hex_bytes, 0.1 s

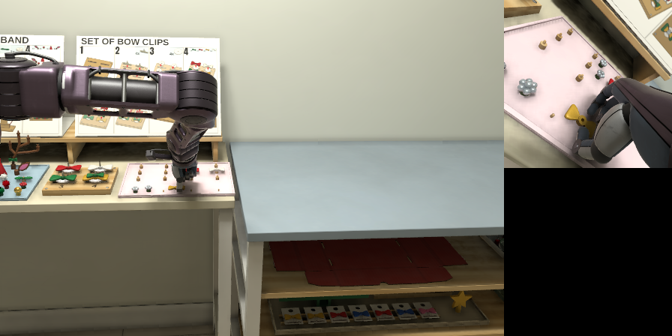R -174 572 1226, -1 100 0, -10 0 99, 11, tips 14 23 91, 15 56 92, 6 36 62, -8 34 55, -18 33 50. Base. Camera 578, 1 38 92, 100 -3 0

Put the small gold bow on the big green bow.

8058017AE800800800DDC800800800800800800800800800800800800800800800800800800
